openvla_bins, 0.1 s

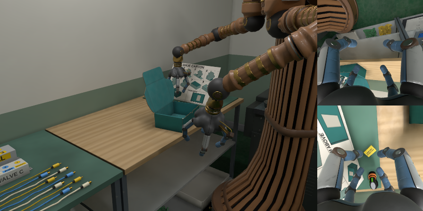R 139 -112 1925, 1 94 33, -100 0 4, 66, tips 0 -43 179, 42 0 179, 0 43 179, -43 0 179. L 190 152 1113, -9 74 66, -19 64 -74, 109, tips 0 64 179, 64 0 179, 0 -64 179, -65 0 179. Base. Camera 642, -1 -94 -33

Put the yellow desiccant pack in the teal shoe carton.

128 140 132 128 128 128 87 128 128 128 128 128 128 128 128 128 128 128 128 128 128 128 128 128 128 143 128 128 128 128 128 128 128 128 128 128 128 128 128 128 128
